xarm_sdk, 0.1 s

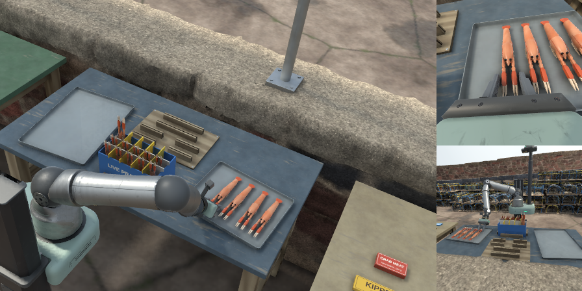R 485 -328 21, 76 -11 -64, -14 -99 0, 43. Base. Camera -639 -761 1401, 69 27 -67, 45 -88 11
arm.set_servo_cartesian([485.5, -327.7, 20.7, -179.9, -49.9, -8.0])
arm.set_gripper_position(330)
base.move(0.0, 0.0, 0.0)

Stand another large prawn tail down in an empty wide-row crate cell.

arm.set_gripper_position(284)
base.move(0.0, 0.1, 0.0)
